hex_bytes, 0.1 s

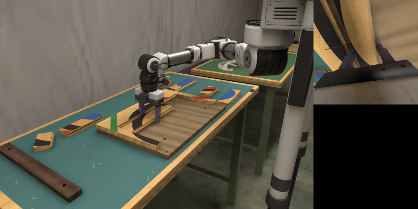R -43 453 948, -3 100 3, 81 4 -59, 68. Base. Camera 488, -1 39 92, 100 3 0

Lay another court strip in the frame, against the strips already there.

8008067E28A380980661E800800800
